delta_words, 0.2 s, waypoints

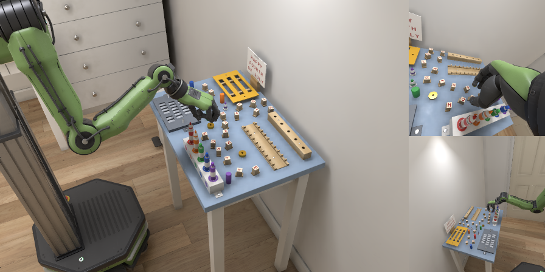R -30 783 919, 11 99 10, 98 -9 -19, 28, tips 15 25 124, 24 68 125, 6 68 125, -10 41 64. Base. Camera 927, -3 69 73, 100 4 0

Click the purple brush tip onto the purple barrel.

R right 23 down 17 away 50 tipnear 1 ccw 9 tipleft 1 open 1t500500500i500500500m500500500r500499502 B500500500
